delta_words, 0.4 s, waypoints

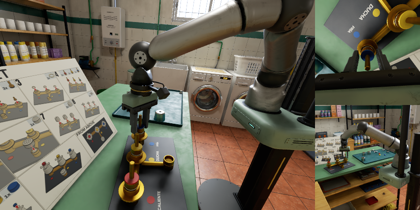R -37 264 424, 0 100 0, -63 0 -78, 40. Base. Camera 1210, 3 39 92, 100 -8 0

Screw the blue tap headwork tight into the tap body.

R down 1 ccw 54 B500500500
